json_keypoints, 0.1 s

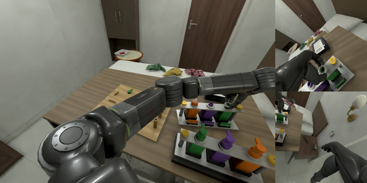R 365 -336 1190, 0 0 -100, 100 0 0, 96, tips 15 -12 123, 21 106 124, 4 106 125, -13 107 122, -28 104 102. L 665 138 981, -3 2 -100, -82 -57 1, 28, tips 15 -23 124, 24 -65 125, 7 -67 125, -10 -42 61, -21 -40 55. Base. Head 54 37. Camera 62 68 1398, 44 65 -62, 81 -59 -3
{"right": {"points": [365.5, -336.2, 1310.1, 307.1, -335.8, 1190.3, 423.1, -335.8, 1189.9], "thumb": [15.0, -12.1, 123.1], "index": [21.1, 105.7, 124.2], "middle": [4.0, 106.3, 125.3], "ring": [-12.5, 106.7, 121.6], "little": [-28.1, 104.4, 102.2]}, "left": {"points": [668.9, 135.0, 1101.4, 645.7, 123.9, 981.7, 685.2, 151.2, 981.2], "thumb": [15.1, -22.9, 124.3], "index": [23.6, -64.8, 125.1], "middle": [6.6, -67.0, 125.3], "ring": [-9.9, -41.6, 60.6], "little": [-21.5, -40.3, 55.0]}, "base": [0.0, 0.0, 0.000], "head": [0.942, 0.647]}

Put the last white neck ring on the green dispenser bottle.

{"right": {"points": [365.5, -336.1, 1310.1, 307.1, -335.9, 1190.2, 423.1, -335.9, 1189.9], "thumb": [14.9, -12.0, 123.1]}, "left": {"points": [668.8, 135.9, 1096.3, 651.9, 129.2, 976.5, 678.9, 147.9, 976.2], "thumb": [15.2, -28.2, 123.4], "index": [23.8, -63.2, 125.1], "middle": [6.5, -63.5, 124.3], "ring": [-9.9, -41.6, 60.7], "little": [-20.9, -39.6, 54.4]}}
